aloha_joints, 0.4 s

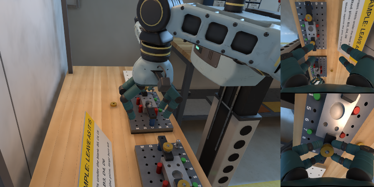R joints 73 46 -92 133 -109 87 -113, 312 -111 71, 0 0 -100, 94 35 0, 17, tips 19 -16 109, 19 17 109, -19 16 109, -19 -16 109. L joints 122 73 -108 117 -76 97 44, 403 300 251, 0 0 -100, 100 -1 0, 64, tips 19 40 124, 19 -39 124, -19 -40 124, -19 40 124. Torso joints 738. Base. Camera 513 667 516, -20 -84 -50, -98 18 9
[2.133, 1.268, -1.880, 2.050, -1.322, 1.698, 0.761, 0.57, 0.019, 0.040, 0.124, 0.019, -0.039, 0.124, -0.019, -0.040, 0.124, -0.019, 0.040, 0.124, 1.276, 0.805, -1.614, 2.328, -1.900, 1.525, -1.968, 0.15, 0.019, -0.016, 0.109, 0.019, 0.017, 0.109, -0.019, 0.016, 0.109, -0.019, -0.016, 0.109, 0.738, 0.000, 0.000, 0.000]

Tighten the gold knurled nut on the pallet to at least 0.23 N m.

[2.132, 1.268, -1.880, 2.050, -1.322, 1.698, 0.761, 0.57, 0.019, 0.041, 0.124, 0.019, -0.039, 0.124, -0.019, -0.039, 0.123, -0.019, 0.040, 0.124, 1.330, 0.799, -1.664, 2.322, -1.877, 1.494, -2.683, 0.05, 0.019, -0.014, 0.109, 0.019, 0.009, 0.109, -0.019, 0.008, 0.109, -0.019, -0.008, 0.109, 0.738, 0.000, 0.000, 0.000]
